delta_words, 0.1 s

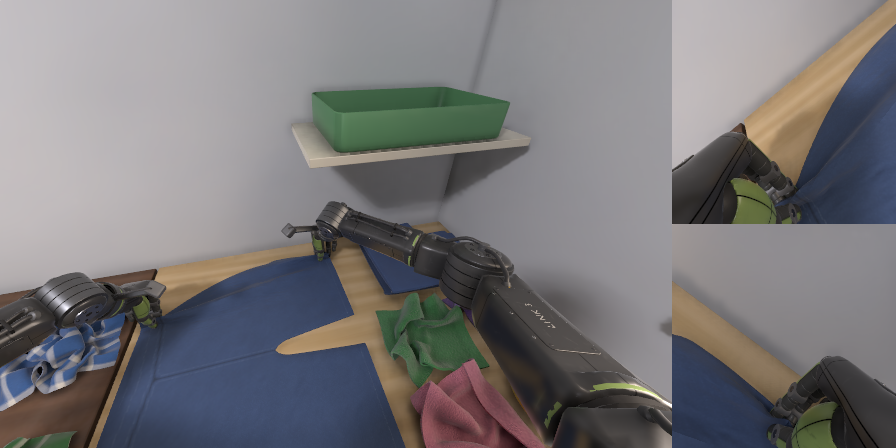R -47 520 582, -1 100 1, -26 -1 97, 0, tips 16 38 124, 21 52 126, 4 52 125, -12 47 122, -28 49 109. L -414 521 367, 0 100 0, 25 0 -97, 2, tips 15 -35 125, 21 -51 126, 4 -51 126, -13 -47 122, -27 -49 109. Base. Head -15 35. Camera 1318, 0 57 82, 100 0 0

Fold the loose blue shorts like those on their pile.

R right 1 down 2 near 1 tipaway 0t502530486i498482492m501491495r500501500l500500500 L left 1 down 2 near 1 tipaway 0 close 2t504466485i498519492m501509495r500500500l500500500
